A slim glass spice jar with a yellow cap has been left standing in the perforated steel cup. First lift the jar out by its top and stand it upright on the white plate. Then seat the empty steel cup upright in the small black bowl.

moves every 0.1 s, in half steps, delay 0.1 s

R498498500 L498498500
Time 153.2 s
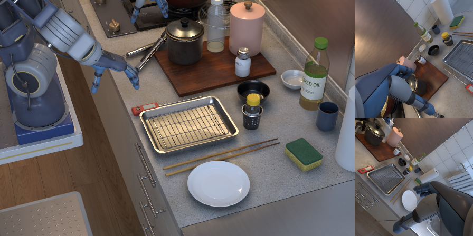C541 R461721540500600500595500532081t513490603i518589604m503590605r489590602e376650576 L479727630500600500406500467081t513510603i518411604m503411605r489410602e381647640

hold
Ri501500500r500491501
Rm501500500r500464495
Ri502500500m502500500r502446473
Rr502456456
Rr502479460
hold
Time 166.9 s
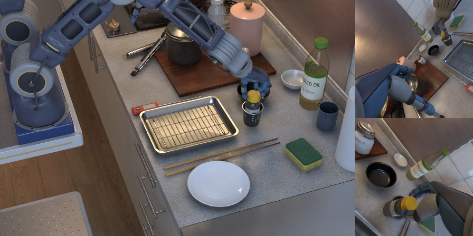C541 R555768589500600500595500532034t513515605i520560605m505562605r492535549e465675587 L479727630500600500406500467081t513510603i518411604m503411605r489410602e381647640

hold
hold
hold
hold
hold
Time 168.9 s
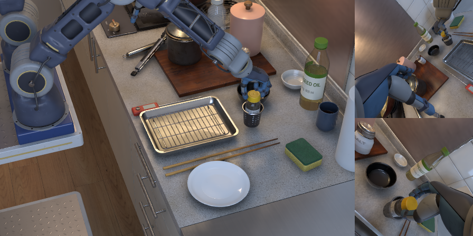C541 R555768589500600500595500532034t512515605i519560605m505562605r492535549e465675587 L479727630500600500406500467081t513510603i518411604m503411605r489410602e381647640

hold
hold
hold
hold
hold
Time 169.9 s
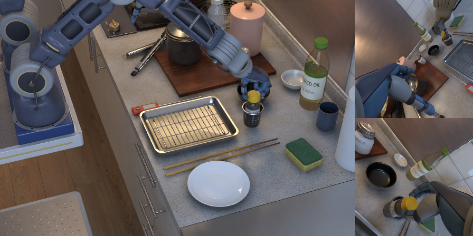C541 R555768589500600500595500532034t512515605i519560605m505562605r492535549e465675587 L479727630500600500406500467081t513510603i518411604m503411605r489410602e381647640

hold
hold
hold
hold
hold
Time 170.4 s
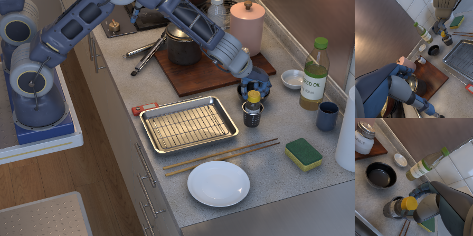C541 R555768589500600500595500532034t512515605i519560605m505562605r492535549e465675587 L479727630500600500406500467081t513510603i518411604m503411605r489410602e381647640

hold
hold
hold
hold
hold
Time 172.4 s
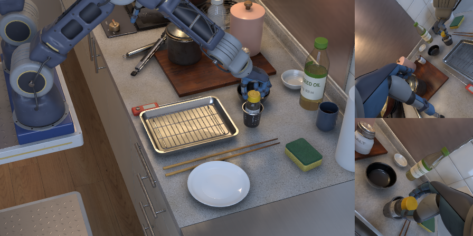C541 R555768589500600500595500532034t512515605i519560605m505562605r492535549e465675587 L479727630500600500406500467081t513510603i518411604m503411605r489410602e381647640

hold
hold
hold
hold
hold
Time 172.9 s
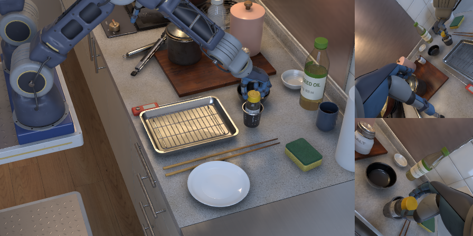C541 R555768589500600500595500532034t512515605i519560605m505562605r492535549e465675587 L479727630500600500406500467081t513510603i518411604m503411605r489410602e381647640

hold
hold
hold
hold
hold
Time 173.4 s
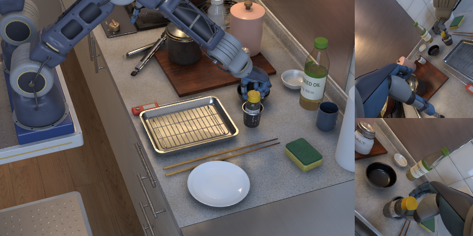C541 R555768589500600500595500532034t512515605i519560605m505562605r492535549e465675587 L479727630500600500406500467081t513510603i518411604m503411605r489410602e381647640

hold
hold
hold
hold
hold
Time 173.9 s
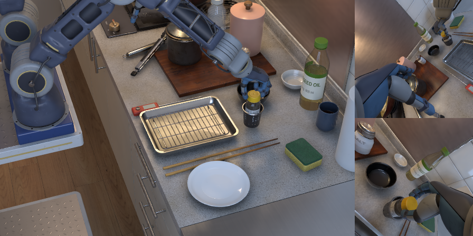C541 R555768589500600500595500532034t512515605i519560605m505562605r492535549e465675587 L479727630500600500406500467081t513510603i518411604m503411605r489410602e381647640

hold
hold
hold
hold
hold
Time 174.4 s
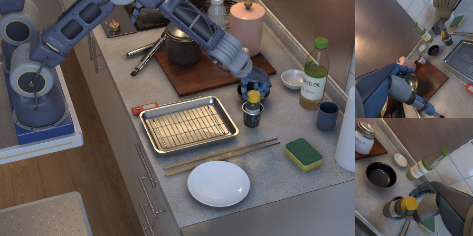C541 R555768589500600500595500532034t512515605i519560605m505562605r492535549e465675587 L479727630500600500406500467081t513510603i518411604m503411605r489410602e381647640

hold
hold
hold
hold
hold
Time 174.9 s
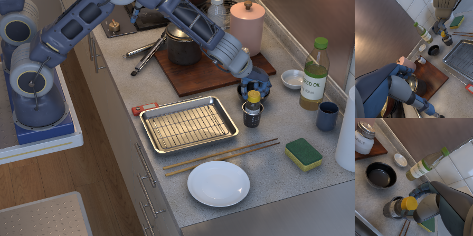C541 R555768589500600500595500532034t512515605i519560605m505562605r492535549e465675587 L479727630500600500406500467081t513510603i518411604m503411605r489410602e381647640

hold
hold
hold
hold
hold
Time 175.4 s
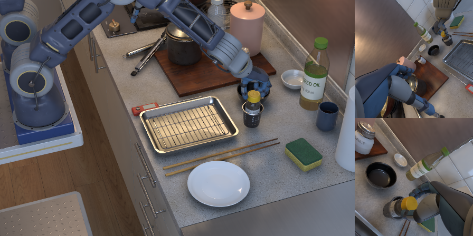C541 R555768589500600500595500532034t512515605i519560605m505562605r492535549e465675587 L479727630500600500406500467081t513510603i518411604m503411605r489410602e381647640

hold
hold
hold
hold
hold
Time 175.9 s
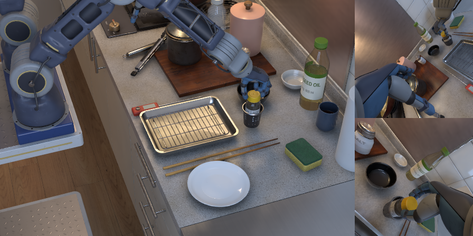C541 R555768589500600500595500532034t512515605i519560605m505562605r492535549e465675587 L479727630500600500406500467081t513510603i518411604m503411605r489410602e381647640

hold
hold
hold
hold
hold
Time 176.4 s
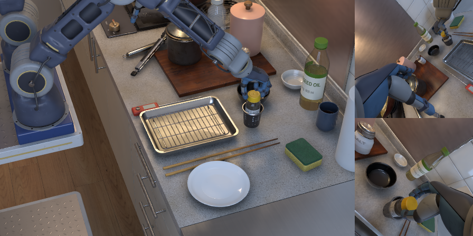C541 R555768589500600500595500532034t512515605i519560605m505562605r492535549e465675587 L479727630500600500406500467081t513510603i518411604m503411605r489410602e381647640

hold
hold
hold
hold
hold
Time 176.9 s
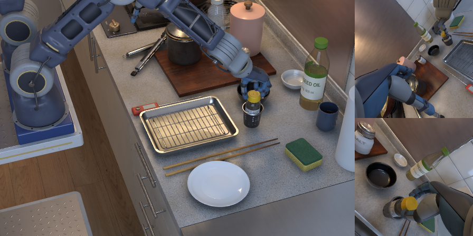C541 R555768589500600500595500532034t512515605i519560605m505562605r492535549e465675587 L479727630500600500406500467081t513510603i518411604m503411605r489410602e381647640

hold
hold
hold
hold
hold
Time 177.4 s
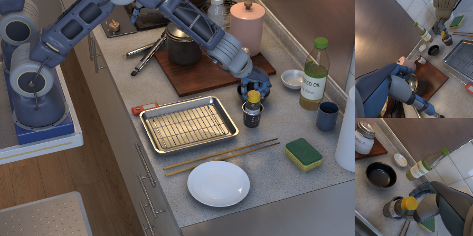C541 R555768589500600500595500532034t512515605i519560605m505562605r492535549e465675587 L479727630500600500406500467081t513510603i518411604m503411605r489410602e381647640

hold
hold
hold
hold
hold
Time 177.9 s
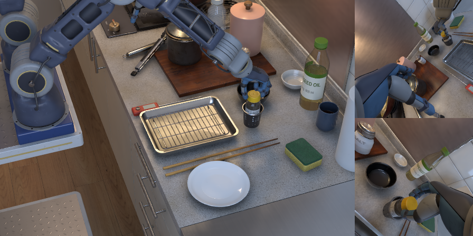C541 R555768589500600500595500532034t512515605i519560605m505562605r492535549e465675587 L479727630500600500406500467081t513510603i518411604m503411605r489410602e381647640

hold
hold
hold
hold
hold
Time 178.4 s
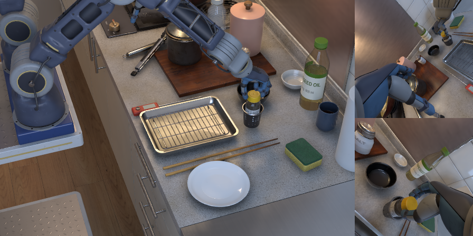C541 R555768589500600500595500532034t512515605i519560605m505562605r492535549e465675587 L479727630500600500406500467081t513510603i518411604m503411605r489410602e381647640

hold
hold
hold
hold
hold
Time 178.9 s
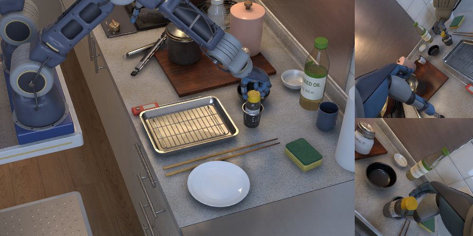C541 R555768589500600500595500532034t512515605i519560605m505562605r492535549e465675587 L479727630500600500406500467081t513510603i518411604m503411605r489410602e381647640

hold
hold
hold
hold
hold
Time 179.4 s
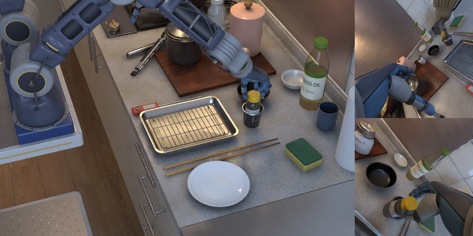C541 R555768589500600500595500532034t512515605i519560605m505562605r492535549e465675587 L479727630500600500406500467081t513510603i518411604m503411605r489410602e381647640

hold
hold
hold
hold
hold
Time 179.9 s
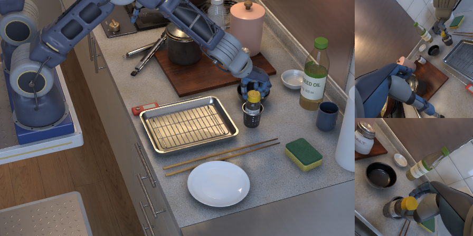C541 R555768589500600500595500532034t512515605i519560605m505562605r492535549e465675587 L479727630500600500406500467081t513510603i518411604m503411605r489410602e381647640

hold
hold
hold
hold
hold
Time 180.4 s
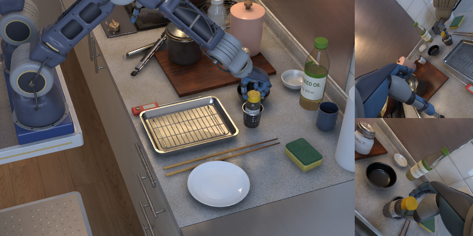C541 R555768589500600500595500532034t512515605i519560605m505562605r492535549e465675587 L479727630500600500406500467081t513510603i518411604m503411605r489410602e381647640

hold
hold
hold
hold
hold
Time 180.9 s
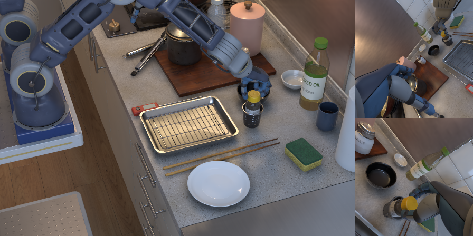C541 R555768589500600500595500532034t512515605i519560605m505562605r492535549e465675587 L479727630500600500406500467081t513510603i518411604m503411605r489410602e381647640

hold
hold
hold
hold
hold
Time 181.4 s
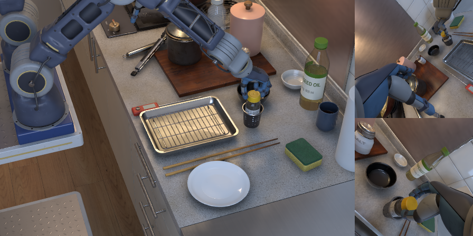C541 R555768589500600500595500532034t512515605i519560605m505562605r492535549e465675587 L479727630500600500406500467081t513510603i518411604m503411605r489410602e381647640

hold
hold
hold
hold
hold
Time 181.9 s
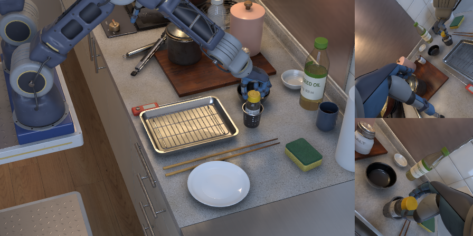C541 R555768589500600500595500532034t512515605i519560605m505562605r492535549e465675587 L479727630500600500406500467081t513510603i518411604m503411605r489410602e381647640

hold
hold
hold
hold
hold
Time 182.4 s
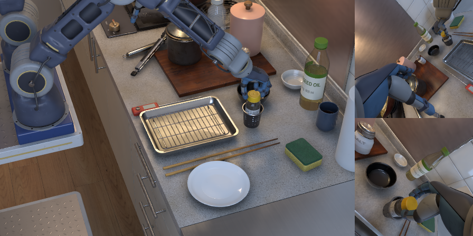C541 R555768589500600500595500532034t512515605i519560605m505562605r492535549e465675587 L479727630500600500406500467081t513510603i518411604m503411605r489410602e381647640

hold
hold
hold
hold
hold
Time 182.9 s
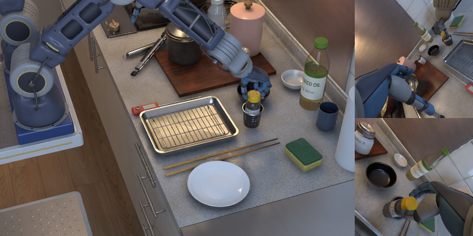C541 R555768589500600500595500532034t512515605i519560605m505562605r492535549e465675587 L479727630500600500406500467081t513510603i518411604m503411605r489410602e381647640

hold
hold
hold
hold
hold
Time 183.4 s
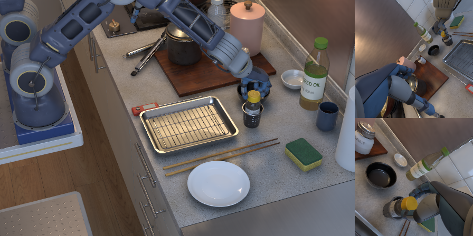C541 R555768589500600500595500532034t512515605i519560605m505562605r492535549e465675587 L479727630500600500406500467081t513510603i518411604m503411605r489410602e381647640

hold
hold
hold
hold
hold
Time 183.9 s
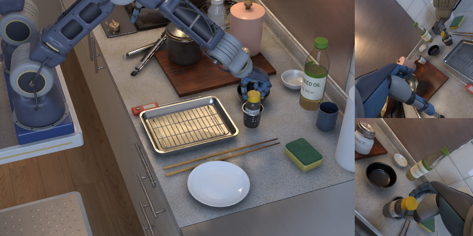C541 R555768589500600500595500532034t512515605i519560605m505562605r492535549e465675587 L479727630500600500406500467081t513510603i518411604m503411605r489410602e381647640

hold
hold
hold
hold
hold
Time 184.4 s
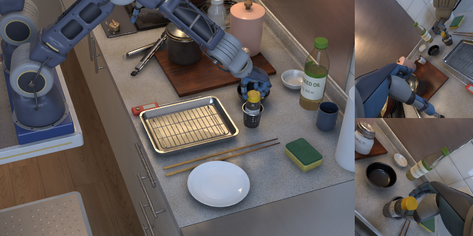C541 R555768589500600500595500532034t512515605i519560605m505562605r492535549e465675587 L479727630500600500406500467081t513510603i518411604m503411605r489410602e381647640

hold
hold
hold
hold
hold
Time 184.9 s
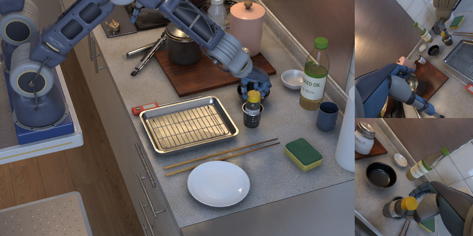C541 R555768589500600500595500532034t512515605i519560605m505562605r492535549e465675587 L479727630500600500406500467081t513510603i518411604m503411605r489410602e381647640

hold
hold
hold
hold
hold
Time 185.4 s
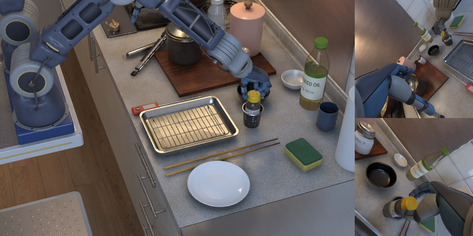C541 R555768589500600500595500532034t512515605i519560605m505562605r492535549e465675587 L479727630500600500406500467081t513510603i518411604m503411605r489410602e381647640

hold
hold
hold
hold
hold
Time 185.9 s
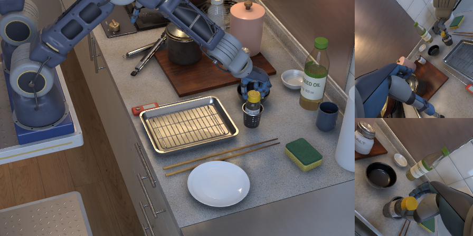C541 R555768589500600500595500532034t512515605i519560605m505562605r492535549e465675587 L479727630500600500406500467081t513510603i518411604m503411605r489410602e381647640

hold
hold
hold
hold
hold
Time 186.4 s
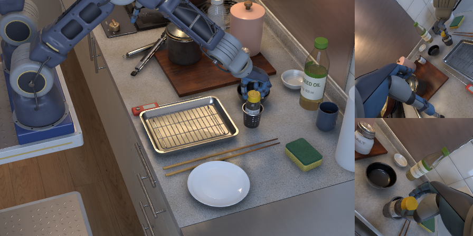C541 R555768589500600500595500532034t512515605i519560605m505562605r492535549e465675587 L479727630500600500406500467081t513510603i518411604m503411605r489410602e381647640

hold
hold
hold
hold
hold
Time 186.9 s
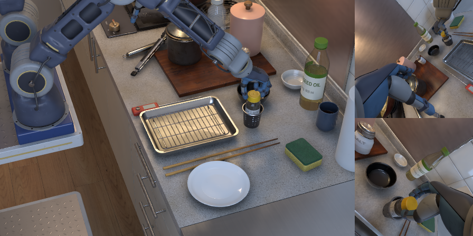C541 R555768589500600500595500532034t512515605i519560605m505562605r492535549e465675587 L479727630500600500406500467081t513510603i518411604m503411605r489410602e381647640

hold
hold
hold
hold
hold
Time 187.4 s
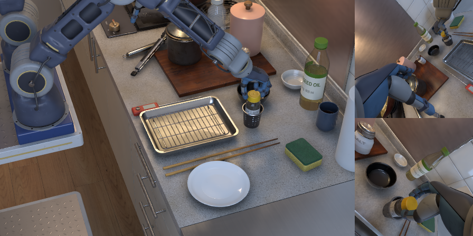C541 R555768589500600500595500532034t512515605i519560605m505562605r492535549e465675587 L479727630500600500406500467081t513510603i518411604m503411605r489410602e381647640

hold
hold
hold
hold
hold
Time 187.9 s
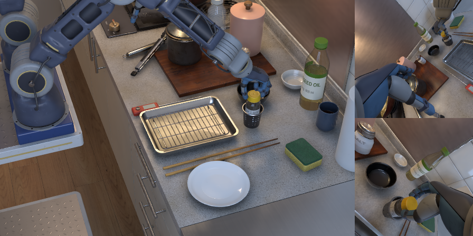C541 R555768589500600500595500532034t512515605i519560605m505562605r492535549e465675587 L479727630500600500406500467081t513510603i518411604m503411605r489410602e381647640

hold
hold
hold
hold
hold
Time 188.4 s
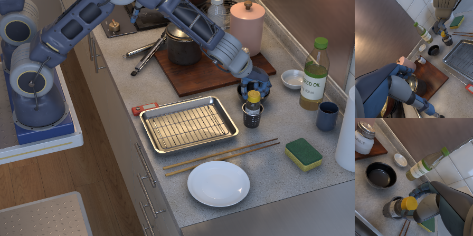C541 R555768589500600500595500532034t512515605i519560605m505562605r492535549e465675587 L479727630500600500406500467081t513510603i518411604m503411605r489410602e381647640

hold
hold
hold
hold
hold
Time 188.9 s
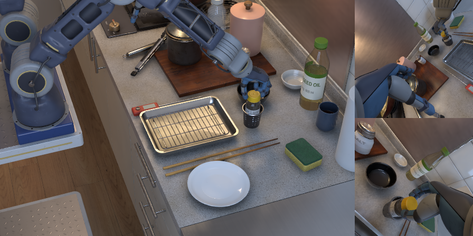C541 R555768589500600500595500532034t512515605i519560605m505562605r492535549e465675587 L479727630500600500406500467081t513510603i518411604m503411605r489410602e381647640

hold
hold
hold
hold
hold
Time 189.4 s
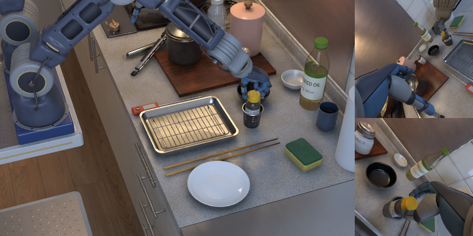C541 R555768589500600500595500532034t512515605i519560605m505562605r492535549e465675587 L479727630500600500406500467081t513510603i518411604m503411605r489410602e381647640

hold
hold
hold
hold
hold
